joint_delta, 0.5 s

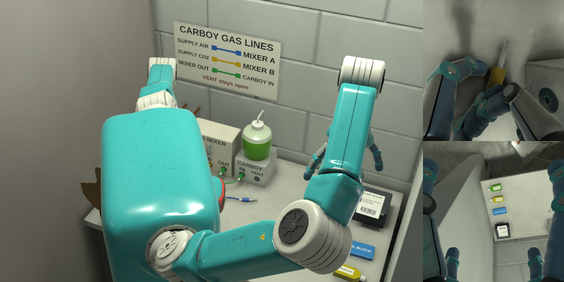R joints 127 63 -75 86 131 -116 -28, 362 -211 708, 0 0 -100, 0 100 0, 126, tips 0 -73 123, 72 0 123, 0 72 123, -72 0 123. L joints 19 82 -112 92 10 -38 12, 18 685 13, -11 51 -85, -17 84 52, 0, tips 0 -23 79, 18 0 123, 0 6 96, -19 0 123. Torso joints 629. Base. Camera -12 -948 1426, 12 77 -63, 99 -16 -2

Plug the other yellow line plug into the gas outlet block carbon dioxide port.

L511513501490584568499500t500500506i501500499m500508488r500500500 B500500500
